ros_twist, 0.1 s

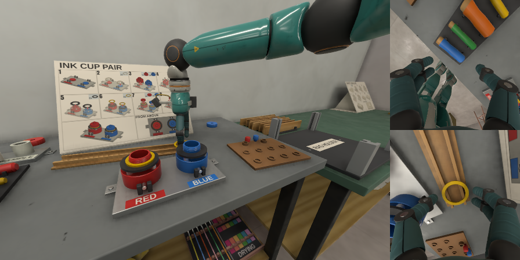R 563 -153 38, 3 -2 -100, 92 -39 4, 66, tips 0 -42 146, 12 41 147, -12 40 147. L 396 243 115, -2 2 -100, 75 -66 -3, 81, tips 0 49 146, 12 -49 147, -12 -48 147. Base. Head -23 20. Camera 193 -37 208, 86 -37 -34, -40 -92 0

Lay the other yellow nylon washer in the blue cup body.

right_twist: {linear: {x: 0.000, y: 0.000, z: -0.037}, angular: {x: 0.00, y: 0.00, z: 0.00}}
right_gripper: {position: 0.066}
right_thumb: {thumb_x: 0.000, thumb_y: 0.000, thumb_z: 0.000}
right_index: {index_x: 0.000, index_y: 0.000, index_z: 0.000}
right_middle: {middle_x: 0.000, middle_y: 0.000, middle_z: 0.000}
left_twist: {linear: {x: 0.000, y: 0.000, z: 0.000}, angular: {x: 0.00, y: 0.00, z: 0.00}}
left_gripper: {position: 0.081}
left_thumb: {thumb_x: 0.000, thumb_y: 0.000, thumb_z: 0.000}
left_index: {index_x: 0.000, index_y: 0.000, index_z: 0.000}
left_middle: {middle_x: 0.000, middle_y: 0.000, middle_z: 0.000}
cmd_vel: {linear: {x: 0.000, y: 0.000}, angular: {z: 0.00}}
head: {pan: 0.00, tilt: 0.00}
